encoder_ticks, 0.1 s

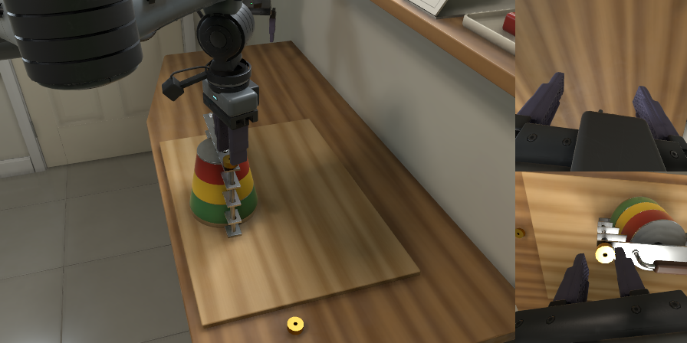R joints 120 73 -120 132 -84 6 135, 345 -349 213, 1 0 -100, -21 98 0, 36. L joints 38 6 6 73 1 -111 55, 616 336 119, 0 0 -100, 91 -42 0, 94. Torso joints 655. Base. Camera 172 -986 673, 26 75 -61, 95 -32 0
3419,2880,682,3552,1096,2111,3584,36,2477,2113,2121,2873,2062,790,2676,94,655,0,0,2048

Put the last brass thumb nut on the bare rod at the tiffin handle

3521,2885,590,3506,1097,2144,3400,42,2478,2113,2121,2873,2062,789,2677,94,654,0,0,2048
